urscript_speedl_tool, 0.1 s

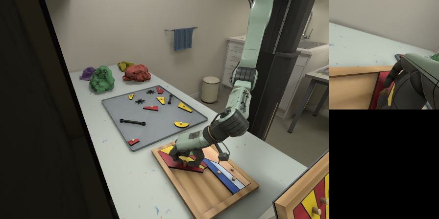R 68 536 458, -7 100 5, -94 -8 32, 10, tips 22 35 129, 24 74 130, 8 53 78, -14 50 69. Base. Camera 566, -1 53 85, 100 2 0

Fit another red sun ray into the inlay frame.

speedl(in_tool([-0.012, 0.008, -0.059, 0.00, 0.01, -0.04]), a=5)
rq_move(233)
set_thumb([0.000, 0.011, -0.003])
set_index([0.000, 0.000, 0.000])
set_middle([-0.005, 0.003, 0.020])
set_ring([0.001, -0.001, 0.018])
set_base([0.000, 0.000, 0.00])
